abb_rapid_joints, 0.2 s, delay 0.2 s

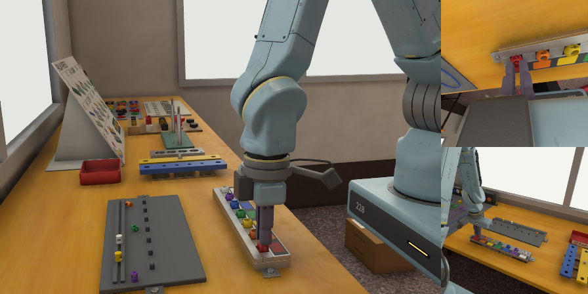R joints -17 33 4 126 -12 25 20, 444 138 45, 1 0 -100, -1 -100 0, 8. Torso joints 451. Base. Camera 626 693 321, -20 -95 -24, -98 21 -1
MoveAbsJ [-16.7,32.6,3.8,125.8,-12.5,24.5,19.9], vmax, fine, tool0;
g_MoveTo 7.8;
Set_torso [450.7];
Set_base [0.0,0.0,0.0];

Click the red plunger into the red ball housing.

MoveAbsJ [-16.7,33.0,3.9,125.8,-12.4,24.1,20.0], vmax, fine, tool0;
g_MoveTo 0.0;
Set_base [0.0,-0.1,0.0];
